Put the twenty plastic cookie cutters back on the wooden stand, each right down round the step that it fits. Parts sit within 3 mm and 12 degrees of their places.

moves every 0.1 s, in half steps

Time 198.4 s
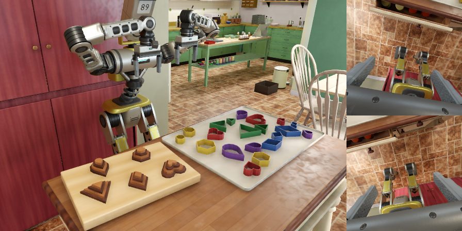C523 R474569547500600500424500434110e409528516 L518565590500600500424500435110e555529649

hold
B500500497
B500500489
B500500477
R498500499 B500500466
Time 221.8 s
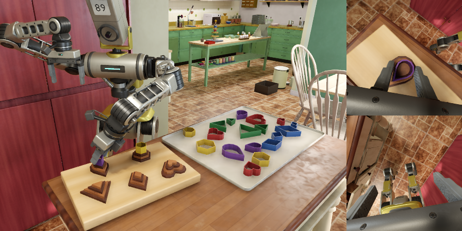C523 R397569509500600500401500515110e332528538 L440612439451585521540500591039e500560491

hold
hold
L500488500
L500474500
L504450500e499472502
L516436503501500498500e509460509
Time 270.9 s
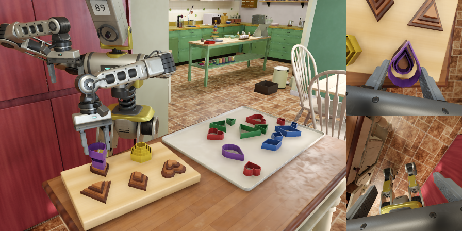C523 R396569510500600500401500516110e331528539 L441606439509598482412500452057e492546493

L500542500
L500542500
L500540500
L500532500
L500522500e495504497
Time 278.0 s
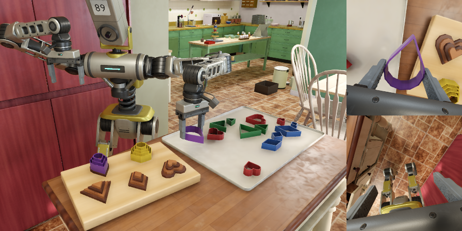C523 R396569510500600500401500516110e331528539 L515602461500600500418500442070e551552526

L390482467
L391482467500502500500
L391482467
L391484467e426472442
L390482467e420474446
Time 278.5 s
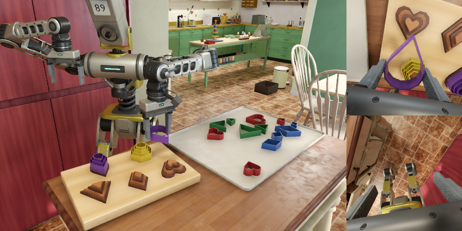C523 R396569510500600500401500516110e331528539 L486597452500600500418500443070e534545509

L391482467500502500500e415480450
L391482467e409484454
L391484467499502502500e405488458
L391486467
L393496468500502500500
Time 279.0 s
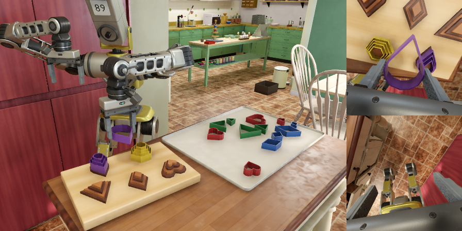C523 R396569510500600499401500516110e331528539 L457593444500600500417500444070e509541497

L399508471
L418524476
L443532484497502501500
L469530490
L487522494
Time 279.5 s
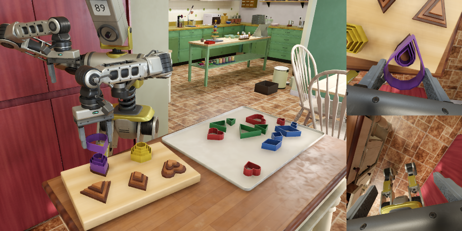C523 R396569510500600500401500516110e331528539 L440599439500600500416500445070e489546492

L496512498
L500504500
hold
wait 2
L500512500
L501526498
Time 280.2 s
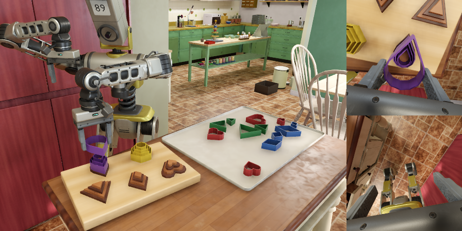C523 R396569510500600500401500516110e331528539 L440601439500600500416500445070e489547492

L503534499e504508497
L503534499
L500538500
L500548500
L500550500
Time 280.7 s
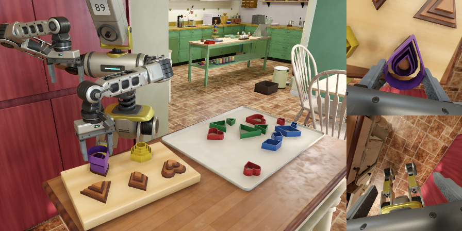C523 R396569510500600500401500516110e331528539 L440611439500600500416500445070e490551491

L500548500
L500536500
L500526500
L500514500
L500508500500500500510
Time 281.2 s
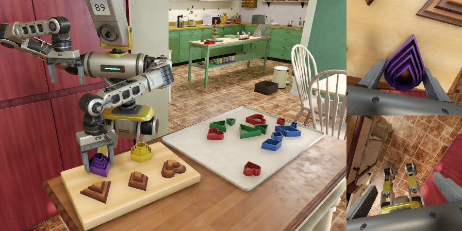C523 R396569510500600500401500516110e331528539 L440620439500600500416500445070e490556490

L500502500500500500507
hold
hold
hold
hold
L500486500
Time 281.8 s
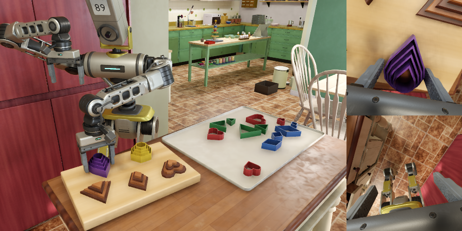C523 R396569510500600500401500516110e331528539 L440620439500600500416500445077e490556490

L500468500
L500438500e498462508
L505418503500496500500e502454510
L527414513500486500500
L555430524504476502462
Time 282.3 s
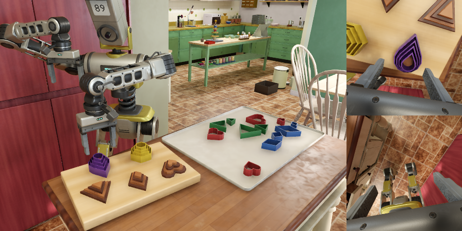C523 R396569510500600500401500516110e331528539 L444602441500600500420500440077e492547492

L576456532505468504500
L585480539505462504500
L587496540505460504500e600486533
L587504540505460504500
L587506540505460504500
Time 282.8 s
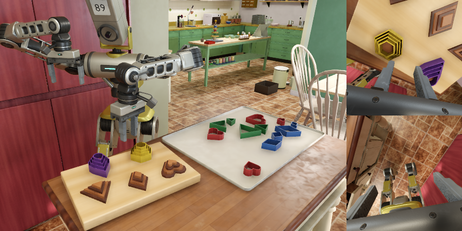C523 R396569510500600500401500516110e331528539 L467599451495600503446499416039e518542500

L588508538503460504500
L588506538503460504500
L587506540504462506500
L587508540504462506500e576516563
L587508540502460505500
